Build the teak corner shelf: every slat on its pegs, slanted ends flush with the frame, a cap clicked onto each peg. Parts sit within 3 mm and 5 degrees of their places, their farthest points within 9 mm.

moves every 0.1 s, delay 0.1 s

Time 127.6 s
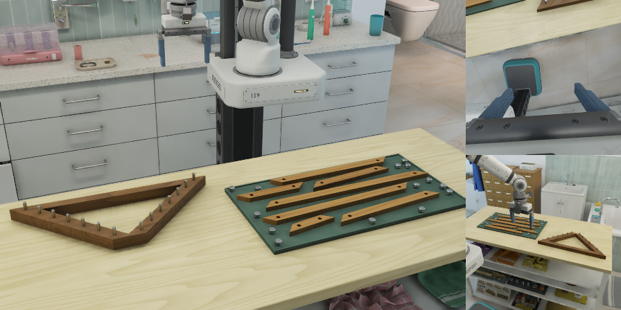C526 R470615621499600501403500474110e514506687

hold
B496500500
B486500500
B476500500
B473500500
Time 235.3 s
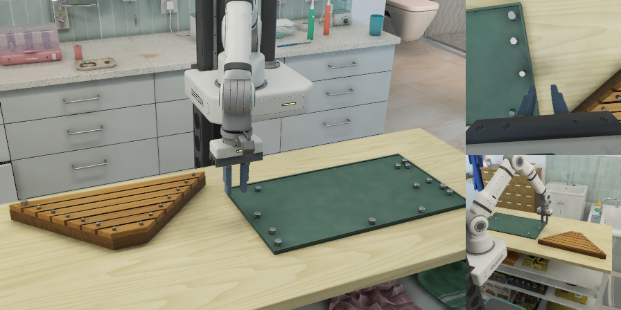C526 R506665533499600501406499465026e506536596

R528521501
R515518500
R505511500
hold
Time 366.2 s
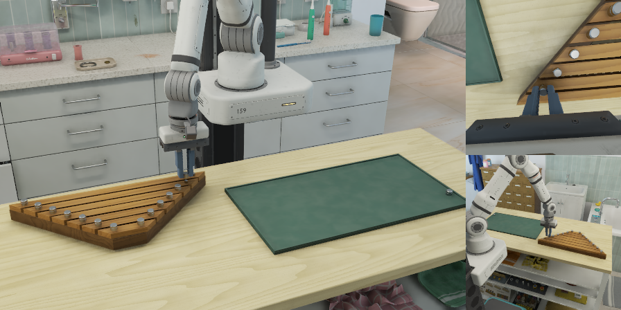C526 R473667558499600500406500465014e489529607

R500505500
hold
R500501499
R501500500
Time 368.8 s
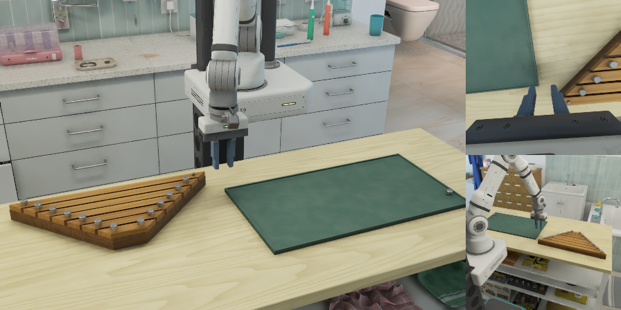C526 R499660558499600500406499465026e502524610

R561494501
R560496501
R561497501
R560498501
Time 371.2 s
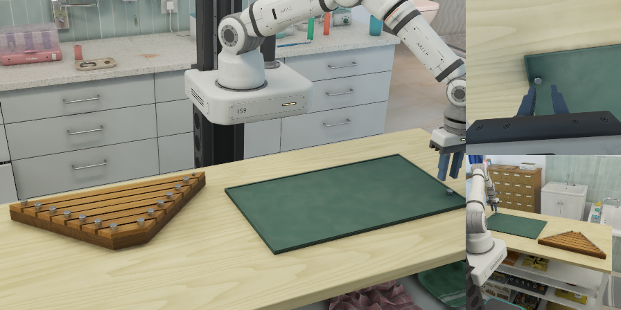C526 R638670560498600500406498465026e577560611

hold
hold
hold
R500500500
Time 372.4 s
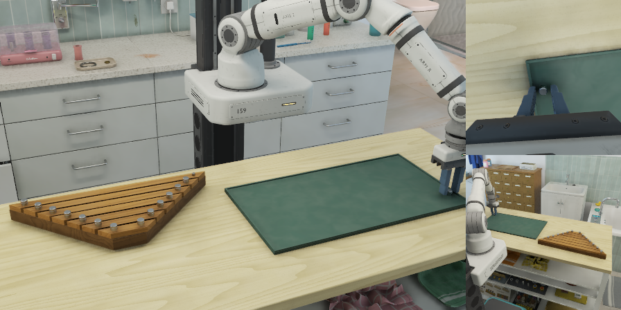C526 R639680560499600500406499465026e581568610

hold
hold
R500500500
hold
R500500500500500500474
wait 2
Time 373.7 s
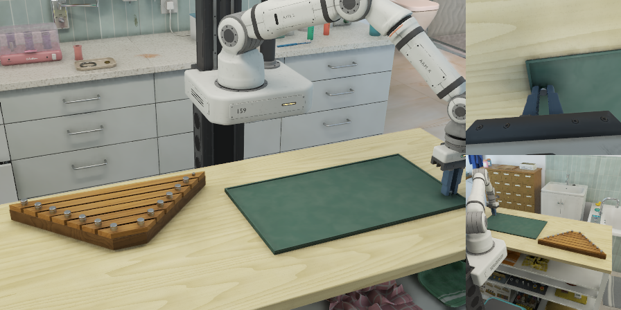C526 R639680560499600499406499465014e581568610

R494482500
R481475501
R465476502
R452479502
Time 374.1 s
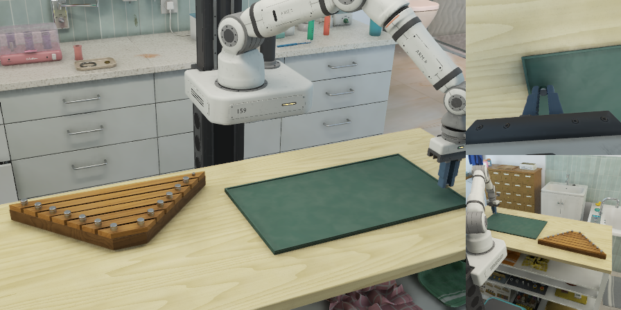C526 R634674560499600499406499465014e578563610

R446483502
R443488503
R442490503
R442491503
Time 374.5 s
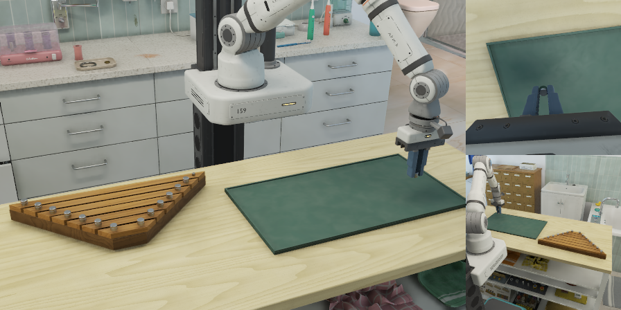C526 R613667561500600499406499465014e567547611

R442492502
R442494502
R442495502
R442495503
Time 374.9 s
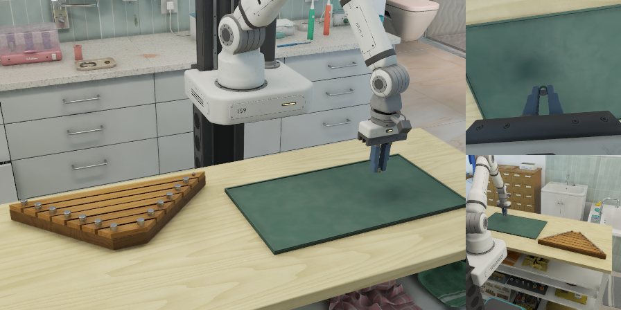C526 R590664562500600500406500465014e554536612

R442495503
R441496503
R441496502
R442497502
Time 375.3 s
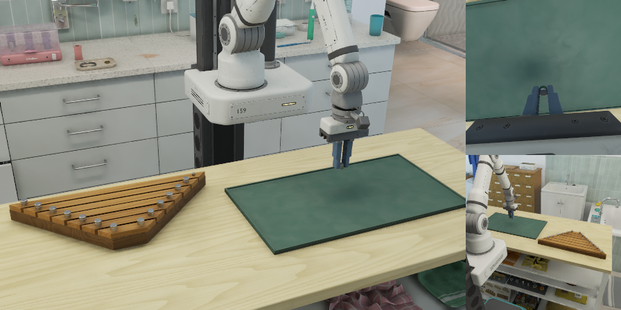C526 R567663563500600500406500465014e542529612

R442497502
R442498502
R441498503
R442498503
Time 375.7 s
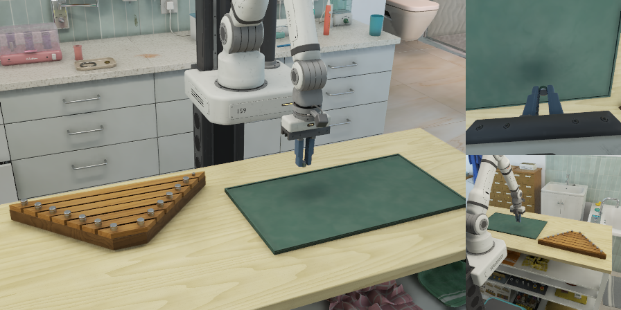C526 R543662564500600500406500465014e529525612

R442498503
R442499502
R441500502
R441500502
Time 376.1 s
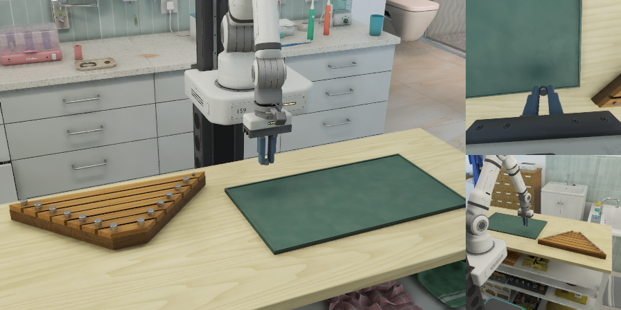C526 R520661565500600500406500465014e517522613

R441499502
R442500502
R443501502
R446502502
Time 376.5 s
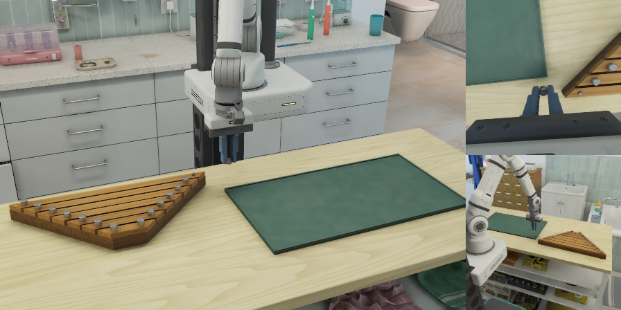C526 R497661566500600500406500465014e504522614

R452502502
R463502502
R475503501
R487502500
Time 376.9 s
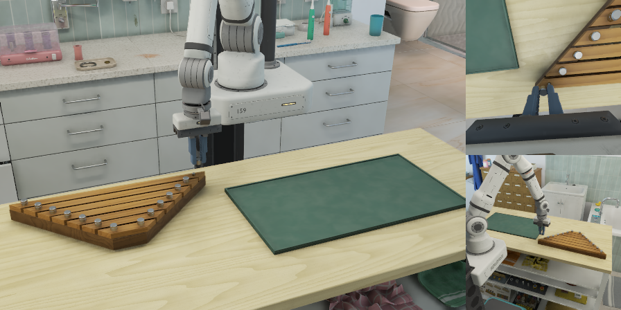C526 R479662567500600500406500465014e493523614

hold
hold
hold
hold
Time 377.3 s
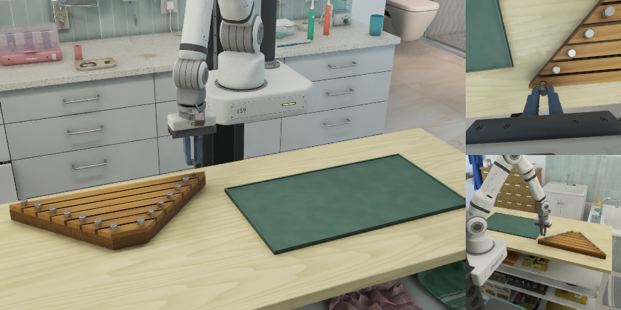C526 R477662567499600500406500465014e492523613

R501507500
R501513500
R501515500
R500512500
R500508500
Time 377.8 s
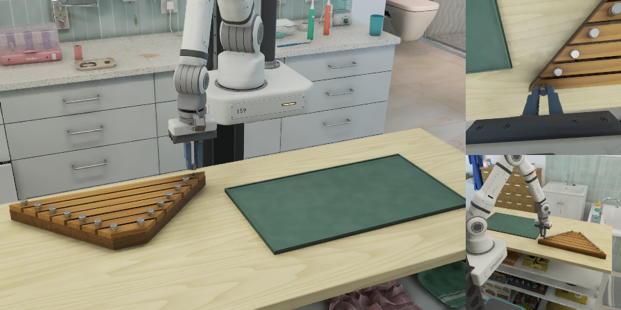C526 R477666567500600500406500465014e491526610

R500505500
R500503499
hold
hold
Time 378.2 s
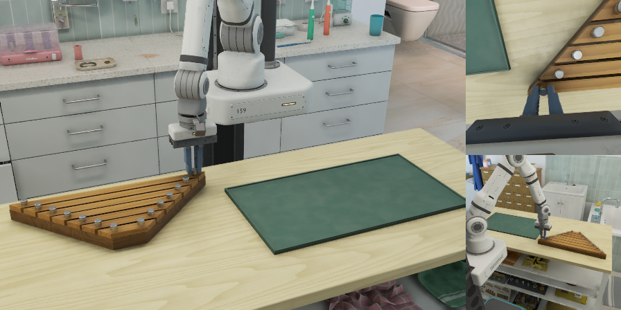C526 R477669567500600500406500465014e490527609

R500501501
hold
R499502500
R500502500
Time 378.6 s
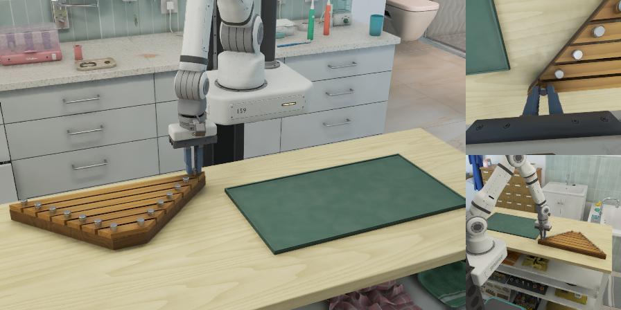C526 R477669567499600500406500465014e490527609

R500503500
hold
R500501500
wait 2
R500501500500500500512
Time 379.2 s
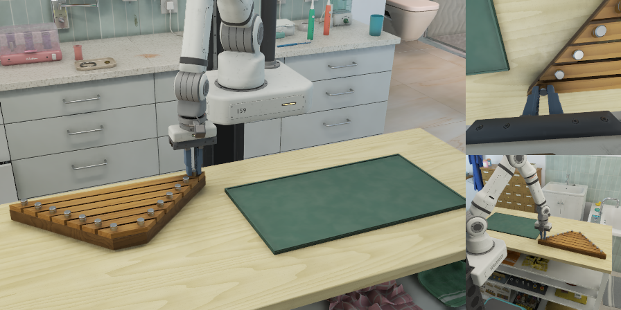C526 R477670567500600500406500465014e490528608

hold
hold
hold
hold
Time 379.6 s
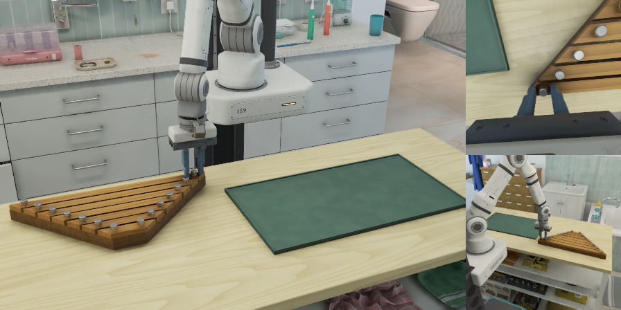C526 R477670567500600500406500465026e490528608

hold
R500497500
R500493500
R500490500
R500490500
R500492500
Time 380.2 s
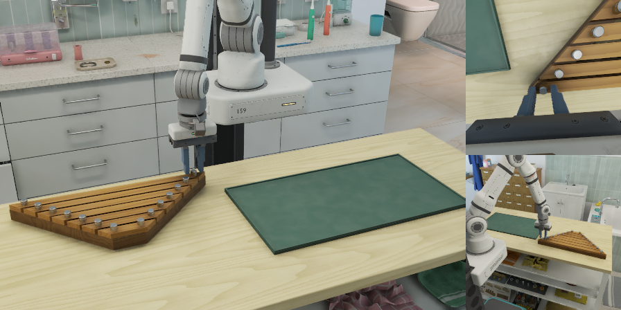C526 R477668567500600500406500465026e490527609

hold
hold
hold
R500500500500500500474
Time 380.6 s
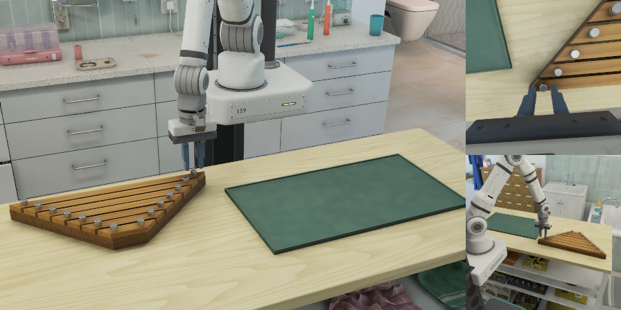C526 R477666567500600500406500465026e491526611

hold
hold
hold
hold
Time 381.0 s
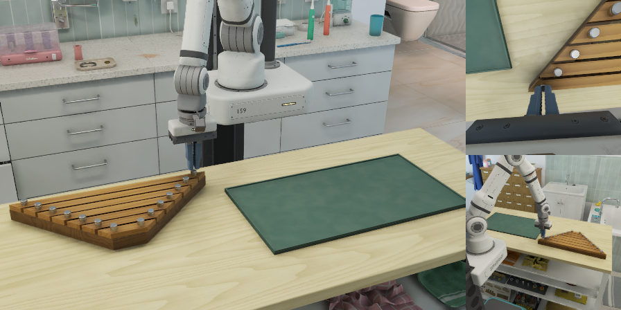C526 R477666567500600500406500465001e491526611

hold
R500500500
R500501500
R500503500
R500504500
R500505500
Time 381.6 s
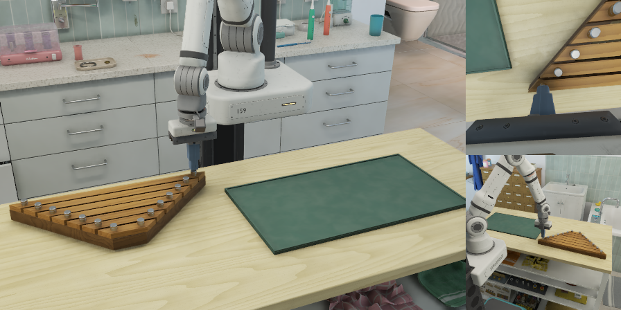C526 R477667567500600500406500465000e491526610

R500506500
R500506500
R500508500
R500509500
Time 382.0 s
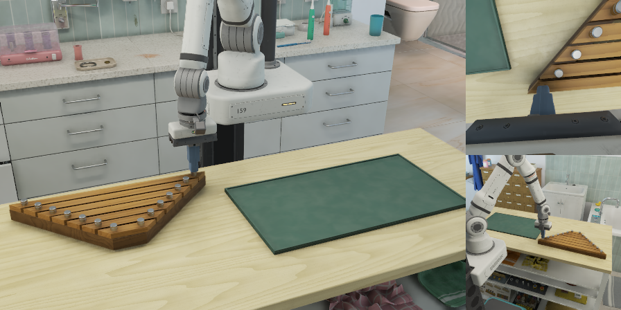C526 R477668567499600500406499465000e490527609

hold
R500509500
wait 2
R500515500
R500520500
R500521500
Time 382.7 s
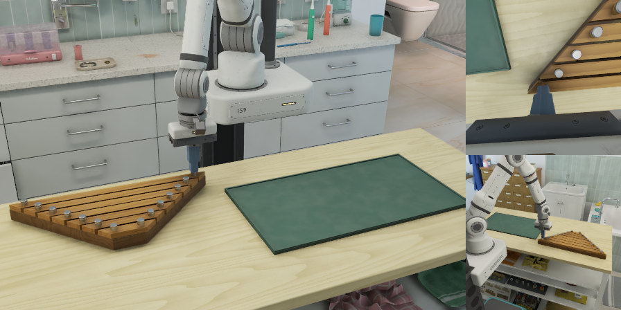C526 R477668567499600500406499465000e490527609

hold
R499502497500500500510
R499502497500500500505
hold
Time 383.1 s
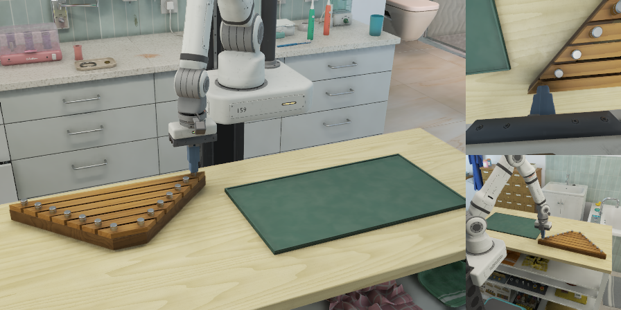C526 R477668567499600500406499465000e490527609

hold
R499502500
hold
hold
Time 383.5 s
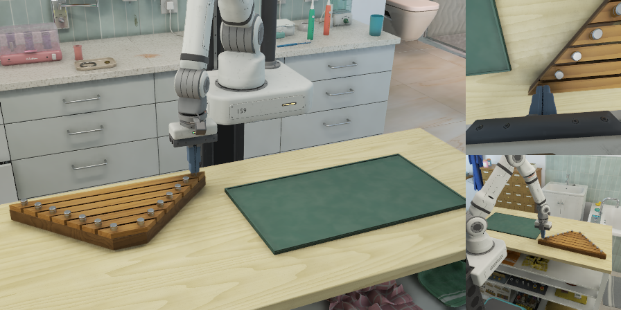C526 R478668567500600500406500465000e491527609

R498501499
R498499500
R498497500
R497495495
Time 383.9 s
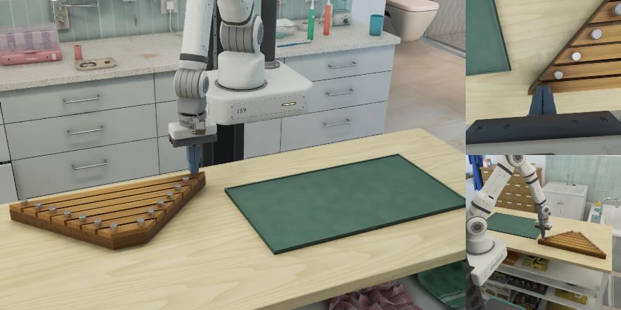C526 R477668567500600500406500465000e490527609

R493495486
R489498479501500500500
R488502479
R491504484
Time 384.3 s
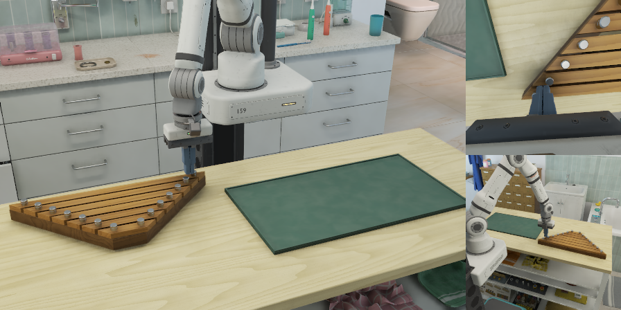C526 R474667561499600500406500465000e490528608

R496505492
R499506498
R500507500
R500511500
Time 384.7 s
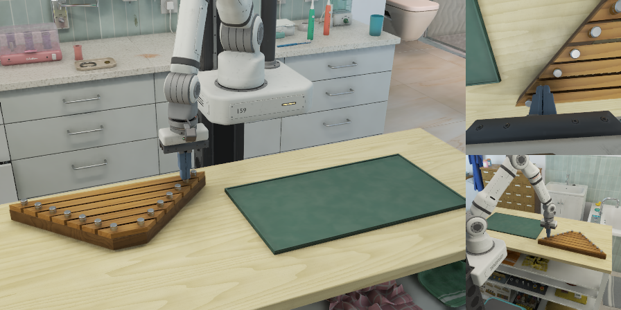C526 R473668558499600500406499465000e488530606

R500514500
R500515500
hold
hold
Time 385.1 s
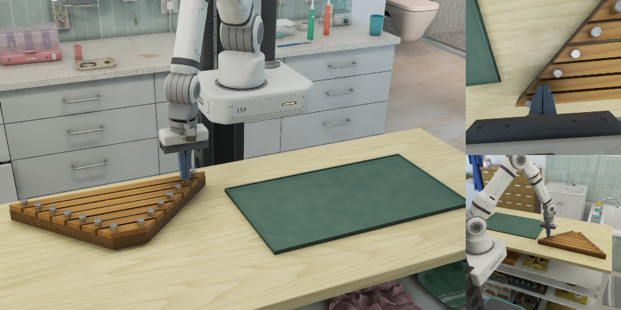C526 R473668558499600500406499465000e488531605

R500508500
R500501500
R500498500
R499495498
R495494490
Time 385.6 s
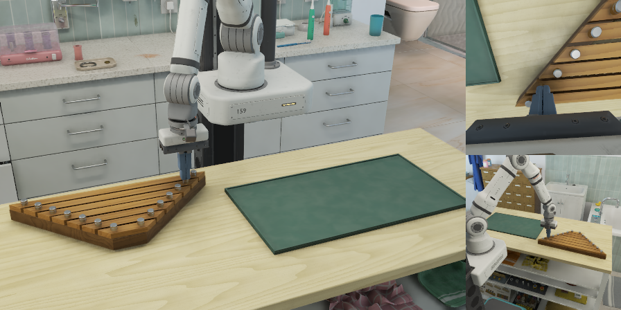C526 R473668558500600501406500465000e488530606

R491496480
R489501476
R491504479
R494505488
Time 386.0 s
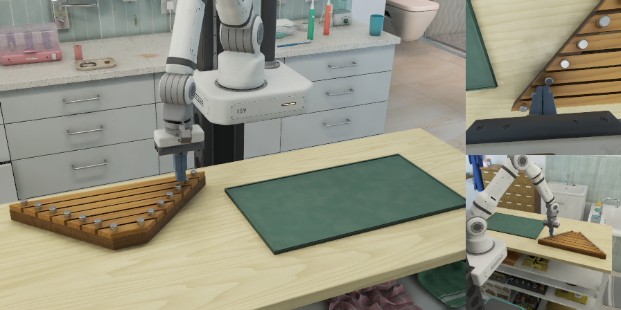C526 R470667552499600500406500465000e487532604

R498505496
R500507500
R500510501
R500513501
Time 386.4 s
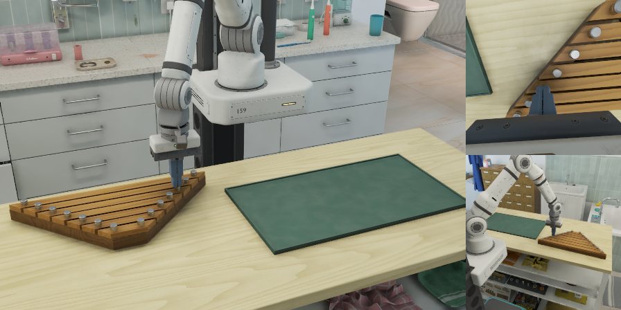C526 R468668548499600500406499465000e486534602

R500515501
R500515501
hold
hold
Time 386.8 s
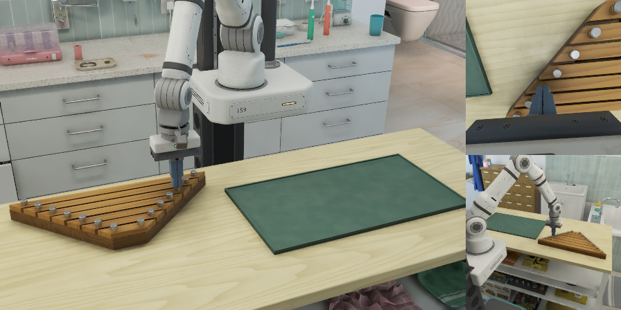C526 R468668548499600500406499465000e486535601

R500508501
R500502501
R500498501
R499495499
R496494490
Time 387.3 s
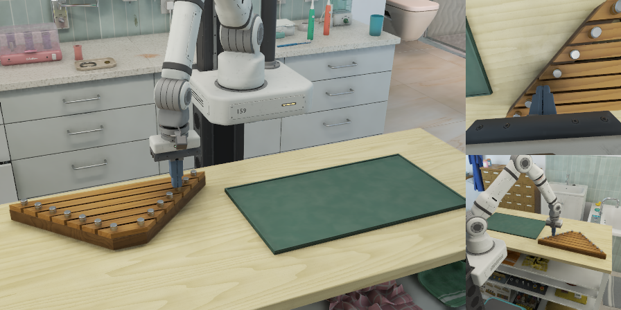C526 R468668548500600500406500465000e486535602

R491497480
R489501476
R490504479
R495504488
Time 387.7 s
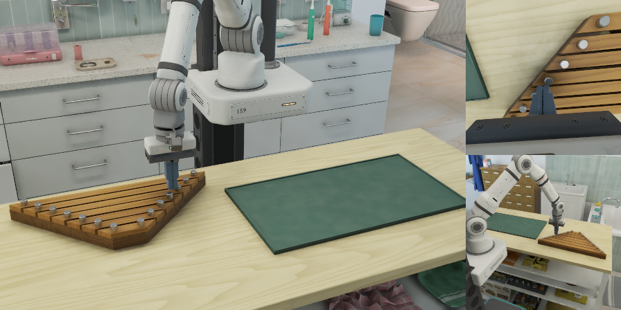C526 R465667542499600501406500465000e485537600

R498505495
R500507499
R500510500
R500513500
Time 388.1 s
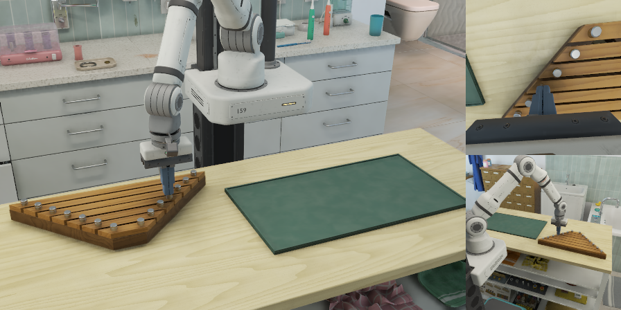C526 R464668539499600500406499465000e484539598

R500515500
R500516500
hold
hold
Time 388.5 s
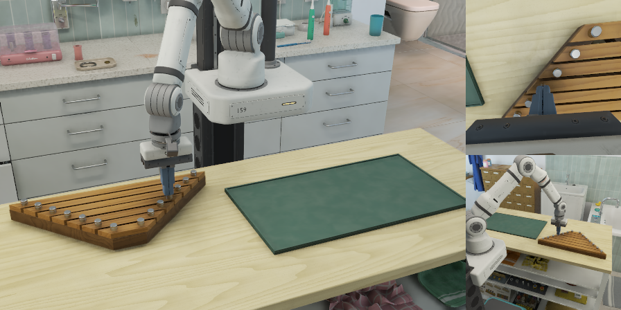C526 R464668539499600500406499465000e484540597

R500508500
R500502500
R500498500
R500495498
R496494489
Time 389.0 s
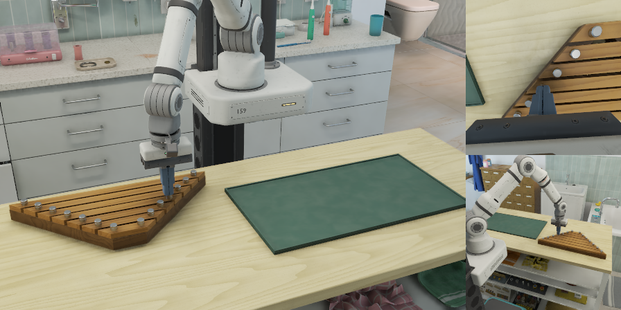C526 R464668539499600501406500465000e484539598

R491496480
R489501476
R490504479
R495505488
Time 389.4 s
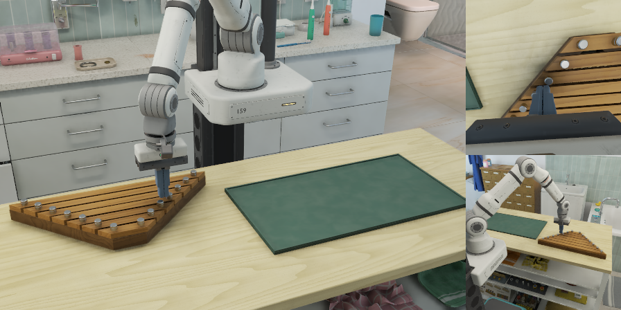C526 R461667533499600501406500465000e483542596

R498505496
R500507500
R500510500
R500514500
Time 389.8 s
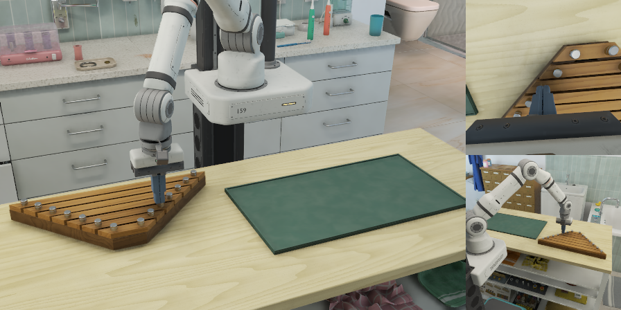C526 R460668530499600500406499465000e482545594

R500517500
R500517500
hold
hold
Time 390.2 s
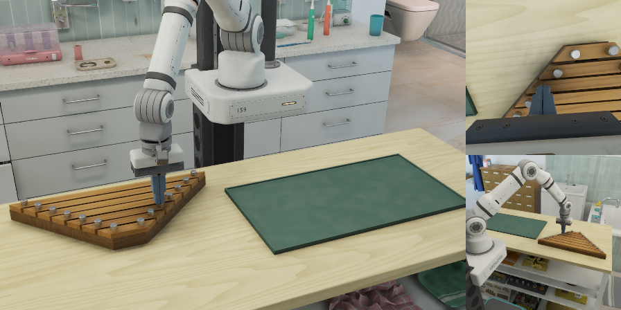C526 R460668530499600500406499465000e482546593

R500509500
R500502500
R500498501
R499495499
R495494490
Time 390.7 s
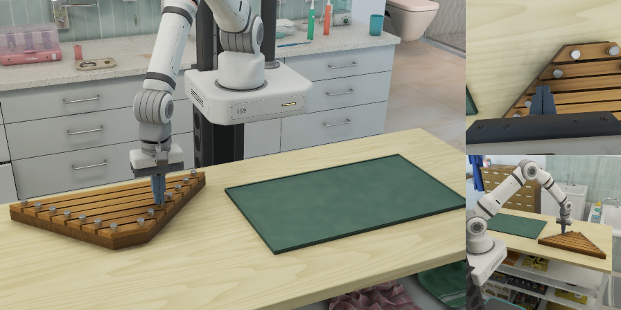C526 R460668530499600501406500465000e482545594

R491496480
R490501476
R491504479
R494505488
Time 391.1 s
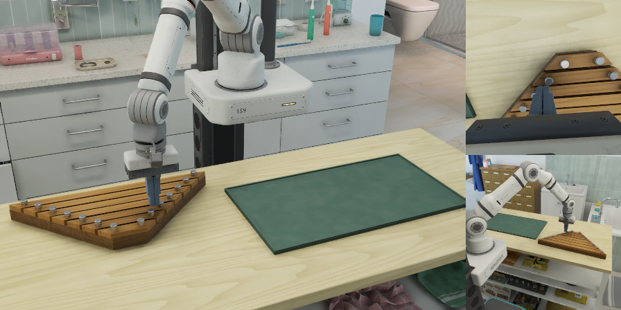C526 R457667523499600501406499465000e481548591

R497506496
R500507500
R500510500
R500514500
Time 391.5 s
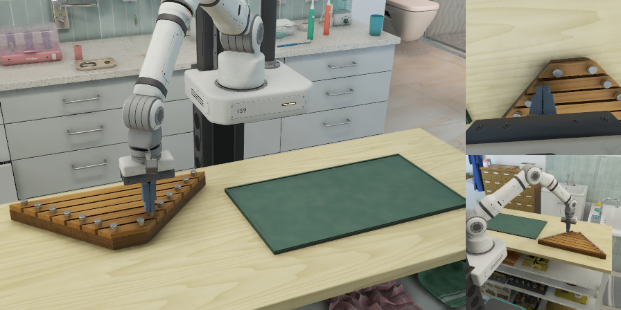C526 R455668520499600500406499465000e480552589

R500517500
hold
hold
R500509500
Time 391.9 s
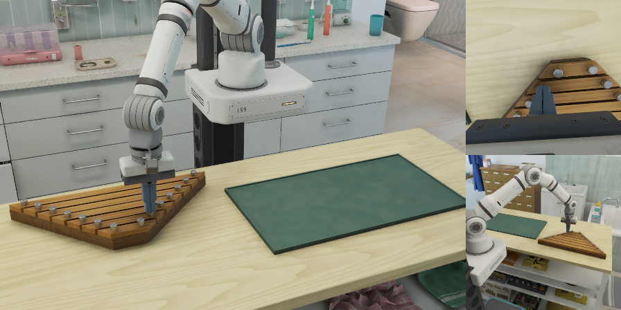C526 R455668520499600500406499465000e480552589

R500502500
R500498500
R499495499
R495494490
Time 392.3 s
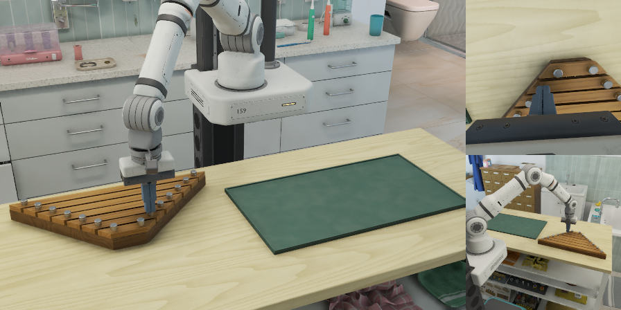C526 R455668520499600501406500465000e480552589

R491496480
R489501476
R491504479
R495505488
